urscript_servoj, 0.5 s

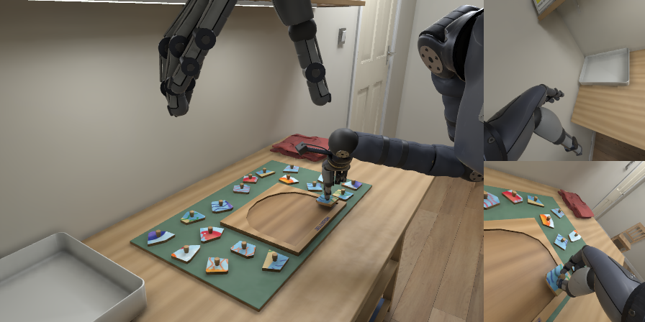R joints -34 11 27 128 -14 -99 85, 195 -482 56, 0 0 -100, -25 -97 0, 1, tips 15 36 124, 16 59 125, 6 44 67, -10 41 60, -22 41 54. L joints 106 42 -74 113 76 -97 68, 507 138 483, 0 0 -100, -100 0 0, 96, tips 15 12 123, 21 -106 124, 4 -106 125, -13 -107 122, -28 -104 102. Torso joints 753. Base. Camera 549 435 543, -10 -92 -37, -99 12 -1
servoj([-0.5847, 0.1957, 0.4658, 2.2361, -0.2449, -1.7204, 1.4859]) # right
rq_move(253) # right
set_thumb([0.015, 0.036, 0.124]) # right
set_index([0.016, 0.059, 0.125]) # right
set_middle([0.006, 0.044, 0.067]) # right
set_ring([-0.010, 0.041, 0.060]) # right
set_little([-0.022, 0.041, 0.054]) # right
servoj([1.8527, 0.7313, -1.2953, 1.9702, 1.3330, -1.6980, 1.1865]) # left
rq_move(0) # left
set_thumb([0.015, 0.012, 0.123]) # left
set_index([0.021, -0.106, 0.124]) # left
set_middle([0.004, -0.106, 0.125]) # left
set_ring([-0.013, -0.107, 0.122]) # left
set_little([-0.028, -0.104, 0.102]) # left
set_torso([0.753])
set_base([0.000, 0.000, 0.0000])

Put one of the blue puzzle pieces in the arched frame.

servoj([-0.5909, 0.1980, 0.4554, 2.2337, -0.2448, -1.7015, 1.4776]) # right
rq_move(255) # right
set_thumb([0.016, 0.043, 0.123]) # right
set_index([0.017, 0.053, 0.124]) # right
set_middle([0.006, 0.044, 0.066]) # right
set_little([-0.021, 0.040, 0.054]) # right
set_base([0.000, 0.000, 0.0001])
